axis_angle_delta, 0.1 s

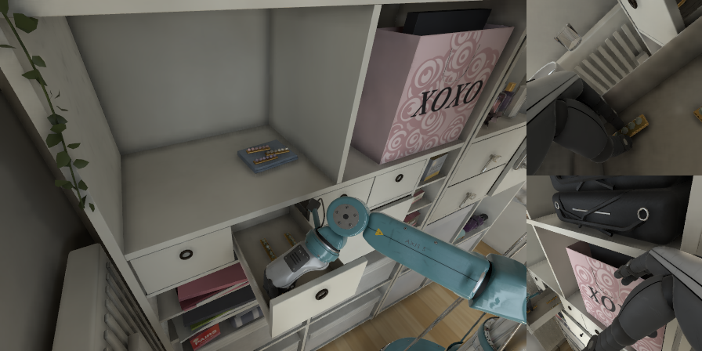R 315 -77 1540, -25 69 -68, 93 37 3, 96, tips 15 -12 123, 21 106 124, 4 106 125. L 274 596 1075, 5 8 -100, 6 -100 -8, 5, tips 15 -32 124, 16 -59 125, 7 -45 63. Camera 36 742 1580, 73 -34 -60, -43 -90 0

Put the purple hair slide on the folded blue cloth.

right position: 0.0 0.0 0.0
left position: 0.0 0.0 -0.2; gripper: 0.2; thumb: 0.0 -0.1 0.0; index: 0.0 0.0 0.0; middle: 0.0 0.0 0.0
